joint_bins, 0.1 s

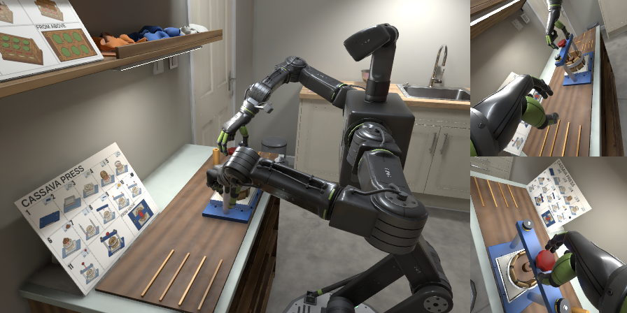R joints 112 30 -105 111 79 -53 50, 464 -6 228, -1 -1 -100, 79 62 -1, 55, tips 15 12 124, 24 81 125, 6 82 125, -10 40 66, -22 40 58. L joints 97 95 -91 114 126 -56 -46, 389 333 239, 15 -21 -97, -56 79 -26, 41, tips 15 -19 124, 24 -74 126, 6 -75 126, -10 -40 66, -22 -39 60. Torso joints 431. Base. Camera 164 1076 699, 24 -88 -40, -96 -27 0

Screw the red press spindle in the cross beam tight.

120 131 135 119 153 131 76 146 128 128 128 128 128 128 128 128 128 128 128 128 129 127 129 128 128 128 128 128 128 128 107 128 128 128 128 128 128 128 128 128 128 128 128 128 128 128 128 128 128 128
